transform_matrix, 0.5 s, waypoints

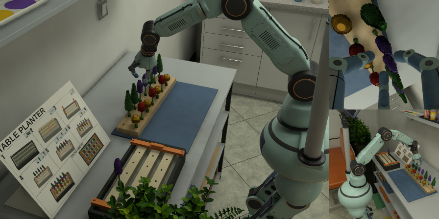R 637 -26 177, 26 -22 -94, 61 -72 34, 36, tips 0 -26 147, 23 13 147, -23 13 147. Base. Camera 80 1215 981, 28 -76 -59, -94 -34 0
matrix: 0.748 0.609 0.265 0.637 0.662 -0.717 -0.219 -0.026 0.056 0.339 -0.939 0.177; gripper: 0.036; thumb: 0.000 -0.026 0.147; index: 0.023 0.013 0.147; middle: -0.023 0.013 0.147
base: 0.000 0.000 0.000

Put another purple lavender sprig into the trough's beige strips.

matrix: 0.757 0.598 0.265 0.653 0.651 -0.725 -0.225 -0.026 0.058 0.343 -0.937 0.127
